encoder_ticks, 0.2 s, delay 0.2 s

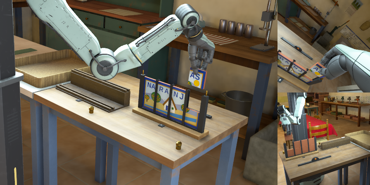R joints 53 35 94 23 -96 -32, 544 -463 278, 3 -5 -100, 97 -22 4, 3, tips 20 44 148, 31 66 150, 8 67 150, -14 51 67. Torso joints 711. Base. Camera -867 -949 718, 83 44 -35, 49 -87 7
2651,2450,3119,2305,957,1686,3,20,44,148,31,66,150,8,67,150,-14,51,67,711,0,0,2048

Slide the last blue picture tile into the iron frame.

2653,2437,3111,2303,979,1675,0,22,71,138,29,54,145,7,54,143,-14,51,68,712,0,0,2048
